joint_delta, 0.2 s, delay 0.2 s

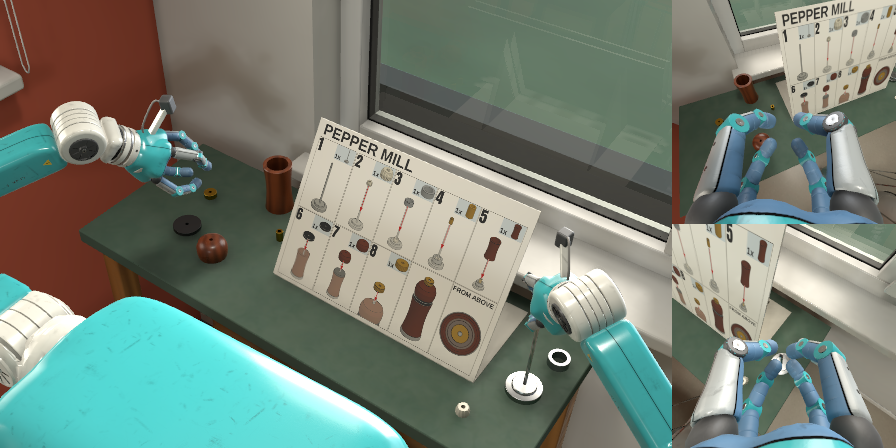R joints 53 55 -30 117 -118 78 -17, 530 -198 214, 60 36 -72, -5 -88 -48, 18, tips 0 -18 121, 12 0 119, 0 12 119, -12 0 119. L joints 1 89 19 125 -91 55 -31, 446 381 266, 71 -34 -62, 10 -82 56, 31, tips 0 23 122, 21 0 122, 0 -21 122, -21 0 122. Torso joints 439. Camera -353 -406 1121, 63 41 -66, 54 -84 0

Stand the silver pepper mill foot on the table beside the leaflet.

R500487493497480503529512t500497503i510500504m500510504r490500504 L500500500500500500500503t500501501i503500501m500497501r497500501
